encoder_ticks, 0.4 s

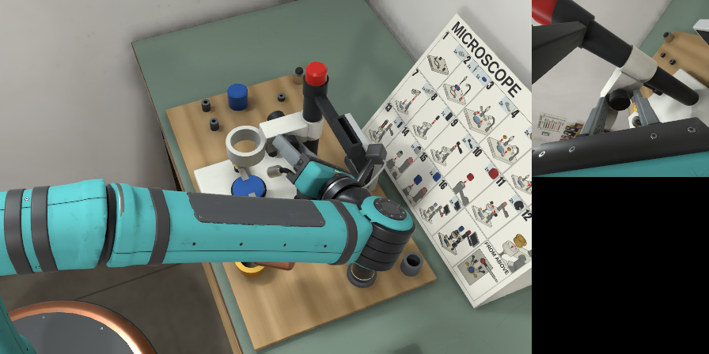R joints -4 6 108 72 102 108, 602 249 175, -38 90 -19, 69 15 -71, 43. Camera 488 -284 864, 8 57 -82, 99 -14 -1
1999,2117,3281,2867,3208,3271,43

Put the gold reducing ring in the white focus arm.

2028,2117,3251,2822,3224,3281,85
